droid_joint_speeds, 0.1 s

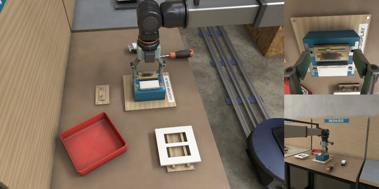R joints 2 88 176 176 0 -88 88, 860 -32 80, 0 0 -100, -100 1 0, 79. Torso joints 701. Base. Camera 944 572 700, -7 -63 -77, -99 11 0

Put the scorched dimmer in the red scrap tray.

[0.00, 0.00, 0.000, 0.000, 0.00, 0.00, 0.00, 0.18, 0.000, 0.000, 0.000, 0.00]
